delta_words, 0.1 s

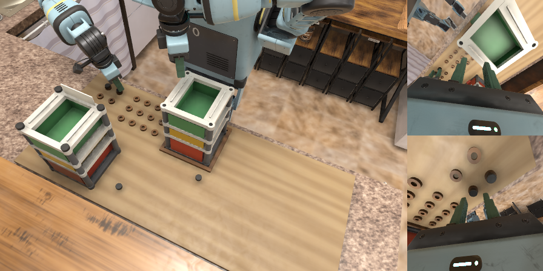R -274 787 741, 17 98 12, -57 -1 82, 36. L -36 542 580, 7 100 2, 14 1 -99, 36. Base. Camera 845, 4 83 56, 100 -5 0

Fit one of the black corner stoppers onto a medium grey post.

R up 1 tipaway 0 L left 39 down 20 near 20 ccw 20 tipright 2 B500500500
